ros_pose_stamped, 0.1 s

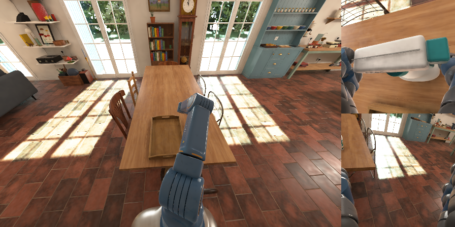R 386 -115 412, 44 90 -7, 89 -42 20, 115, tips 0 -72 116, 15 70 117, -15 70 117. L 271 776 236, 69 31 -66, 6 -93 -37, 95, tips 0 59 117, 15 -59 118, -15 -59 118. Camera -13 83 904, 6 74 -67, 100 -8 0
right_pose: {position: {x: 0.3859, y: -0.1148, z: 0.4123}, orientation: {x: -0.579, y: -0.447, z: -0.612, w: 0.301}}
right_gripper: {position: 0.1146}
right_thumb: {thumb_x: 0.0000, thumb_y: -0.0716, thumb_z: 0.1158}
right_index: {index_x: 0.0153, index_y: 0.0704, index_z: 0.1174}
right_middle: {middle_x: -0.0153, middle_y: 0.0704, middle_z: 0.1174}
left_pose: {position: {x: 0.2705, y: 0.7762, z: 0.2357}, orientation: {x: -0.909, y: 0.043, z: -0.370, w: 0.186}}
left_gripper: {position: 0.0952}
left_thumb: {thumb_x: 0.0000, thumb_y: 0.0592, thumb_z: 0.1166}
left_index: {index_x: 0.0152, index_y: -0.0586, index_z: 0.1178}
left_middle: {middle_x: -0.0152, middle_y: -0.0586, middle_z: 0.1178}

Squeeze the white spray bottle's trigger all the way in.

right_pose: {position: {x: 0.3859, y: -0.1149, z: 0.4122}, orientation: {x: -0.579, y: -0.447, z: -0.612, w: 0.301}}
left_pose: {position: {x: 0.2729, y: 0.7770, z: 0.2333}, orientation: {x: -0.909, y: 0.043, z: -0.370, w: 0.187}}
left_gripper: {position: 0.0991}
left_thumb: {thumb_x: 0.0000, thumb_y: 0.0617, thumb_z: 0.1159}
left_index: {index_x: 0.0152, index_y: -0.0602, index_z: 0.1175}
left_middle: {middle_x: -0.0152, middle_y: -0.0602, middle_z: 0.1175}
